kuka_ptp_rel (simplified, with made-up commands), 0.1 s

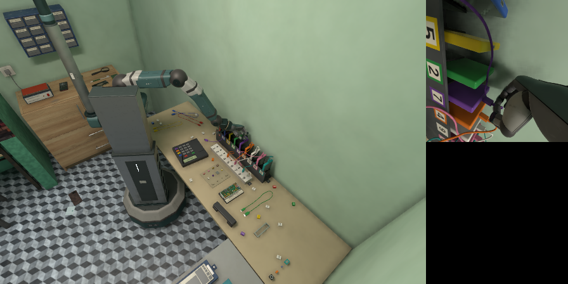R joints 101 73 76 -35 -73, -111 -737 194, -69 -54 -48, 63 -78 -3, 0, tips 18 42 105, 20 49 107, 7 44 67. Torso joints 806. Base. Camera -1115 -422 1249, 68 -7 -73, -8 -100 1

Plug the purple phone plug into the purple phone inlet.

PTP_REL {A1 0.01, A2 0.25, A3 -0.03, A4 -0.20, A5 0.00}
GRIP(0.1)
SET_middle({middle_x 0.0, middle_y 0.0, middle_z -1.0})
